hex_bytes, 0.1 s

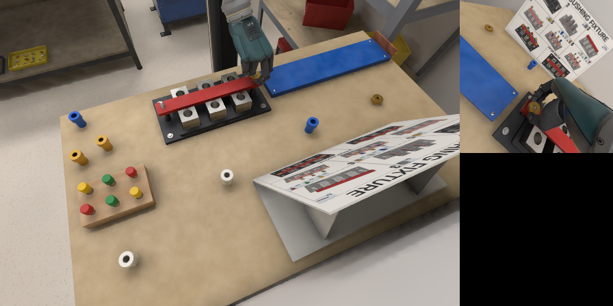R 68 454 467, 1 100 0, 57 0 -82, 22, tips 16 28 124, 24 64 125, 7 66 125, -11 43 56, -22 42 51. Base. Camera 1386, 0 89 46, 100 0 0

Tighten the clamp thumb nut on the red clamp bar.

7FF80C7FC7FB809A71ECF800800800800800800800800800800800800800800800800800800
